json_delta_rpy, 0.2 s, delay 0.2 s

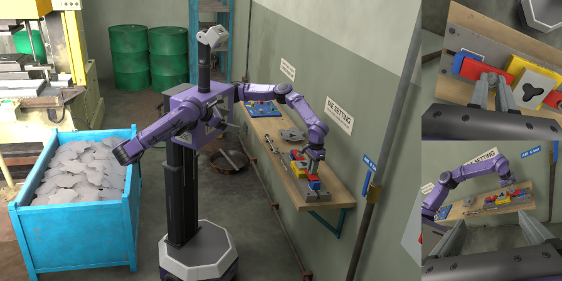R 358 -241 414, 36 82 -44, 80 -51 -31, 94. L 620 90 104, 0 0 -100, -81 59 0, 18. Base. Camera 1030 -1367 1018, -50 73 -47, 82 57 1

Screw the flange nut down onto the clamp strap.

{"left": {"position": {"x": -3.1, "y": 2.2, "z": 16.9}, "rotation": {"roll": -0.4, "pitch": 0.8, "yaw": 0.7}, "grip": 0.38}}
